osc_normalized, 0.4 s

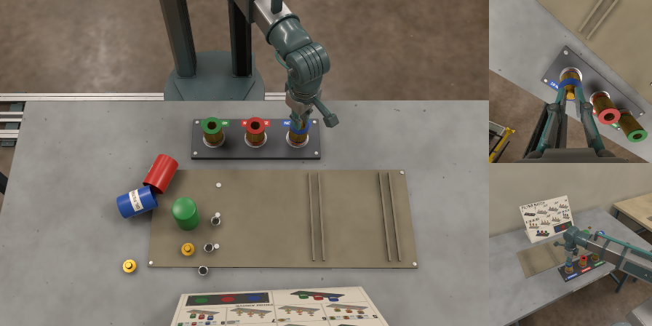R 561 284 107, 2 2 -100, 64 -77 0, 15. Base. Camera 1167 167 1167, -42 -2 -91, 0 100 -2

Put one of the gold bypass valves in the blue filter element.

[-0.005, -0.002, -0.024, 0.000, 0.000, 0.000, 0.78, 0.000, 0.000, 0.000]
